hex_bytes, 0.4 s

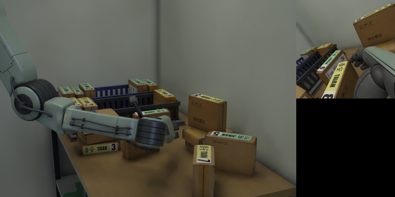R -22 442 1173, -52 46 72, 81 1 58, 115, tips 19 -29 138, 27 142 139, 5 142 139, -16 142 135. Base. Camera 521, 0 27 96, 100 1 0

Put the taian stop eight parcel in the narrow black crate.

8797F97CA80439B7F1000800800800800800800800800800800800800800800800
